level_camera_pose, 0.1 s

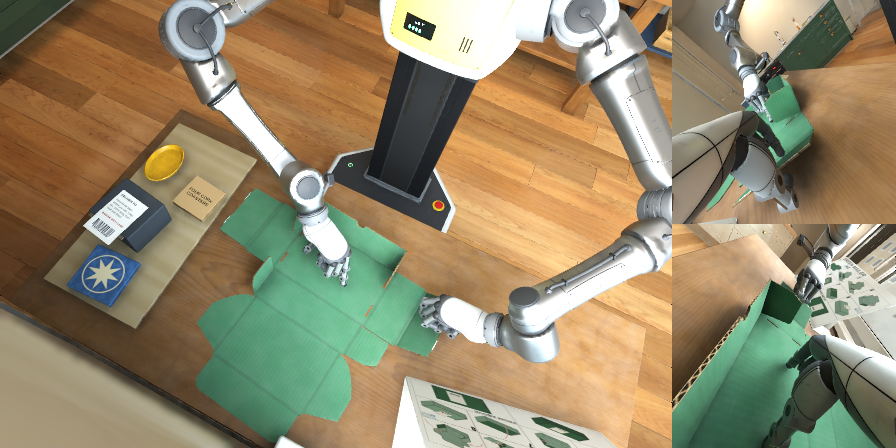R 64 975 398, -12 98 -14, 71 -2 -71, 71, tips 9 -10 133, 15 108 136, 6 47 80, -11 43 72. L 300 968 269, -26 96 1, 82 23 -52, 16, tips 16 -27 122, 18 -72 123, 7 -47 79, -11 -44 71. Base. Camera 989, 8 88 46, 100 -9 0
R516744350488598486571498429071t500500500i500500500m500500500r500500500 L575742317474596501582523448016t500500500i500500500m500500500r500500500 B500500500

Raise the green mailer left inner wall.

R515747350489598487570498429074i502510496r500501499 L569737320486599493584508447018t500498501i499497501m500500501r500501500
